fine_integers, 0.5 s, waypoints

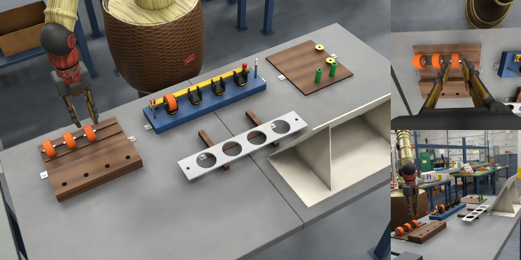R 333 -511 99, 0 1 -100, 24 97 1, 34. Camera 1237 -832 992, -53 43 -73, 67 74 -5
33330,-51082,9931,-3799,-31161,-84,3379

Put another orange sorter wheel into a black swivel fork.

33290,-51269,6577,-3807,-31152,35,3380
